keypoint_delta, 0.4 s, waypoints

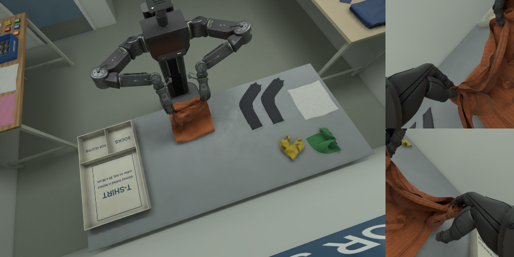R -204 973 510, 6 99 -12, 43 -14 -89, 61, tips 12 3 105, 18 76 106, 3 76 106, -11 76 102, -23 77 91. L -1 978 562, 3 99 -14, -14 15 98, 0, tips 13 -31 105, 18 -43 106, 3 -42 107, -11 -39 103, -23 -40 92. Base. Camera 1187, -6 93 35, 100 7 0

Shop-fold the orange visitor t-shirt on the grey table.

R507469471506500487502496496t500500500i497501500m503498499r500500500l500499500 L516469469502500490502498491t507456470i497525486m501516490r500500500l499500500 B500500500
